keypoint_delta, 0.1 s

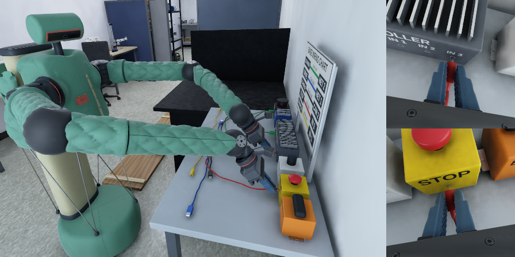R 239 548 606, 62 77 -17, -27 0 -96, 12. L 301 546 829, 62 76 -17, -26 0 -97, 12. Base. Camera 586, -2 46 89, 100 4 0

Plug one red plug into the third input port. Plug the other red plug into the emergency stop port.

R507499498498499489505499513 L507499498503500512496501488
